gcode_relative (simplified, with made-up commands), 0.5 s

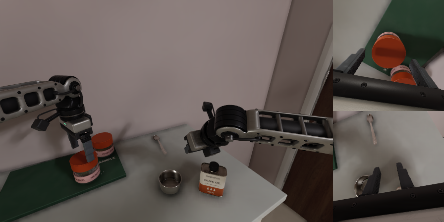R 510 -229 117, 64 5 -77, 8 -100 0, 36. L 598 124 118, 0 0 -100, 82 58 0, 98. Base. Camera 129 -26 426, 89 -26 -38, -28 -96 0

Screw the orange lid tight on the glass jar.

T2 G91 G1 X-0.1 Y0.0 Z-28.8 A0.5 B-0.1 C0.0 S98.2
